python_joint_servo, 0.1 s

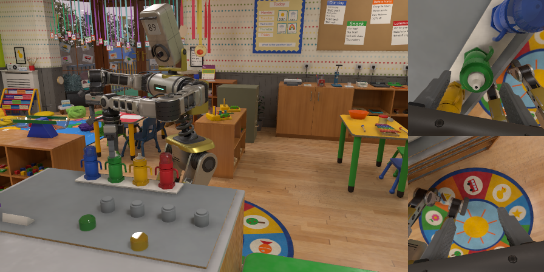R joints 96 57 -85 126 -81 96 39, 348 -200 222, 0 0 -100, 50 -86 0, 65. L joints 86 38 -89 110 -93 90 -139, 402 120 150, 0 0 -100, -52 -85 0, 76. Torso joints 422. Base. Camera 857 1361 571, -57 -77 -27, -80 59 0
right.servo_j([1.683, 0.994, -1.487, 2.191, -1.420, 1.677, 0.681])
right.gripper.move(0.065)
left.servo_j([1.500, 0.660, -1.545, 1.927, -1.629, 1.574, -2.424])
left.gripper.move(0.076)
torso.move(0.422)
base.move(0.000, 0.000, 0.000)

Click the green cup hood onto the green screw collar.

right.servo_j([1.683, 0.992, -1.487, 2.191, -1.420, 1.677, 0.682])
left.servo_j([1.562, 0.697, -1.494, 1.899, -1.560, 1.633, -2.419])
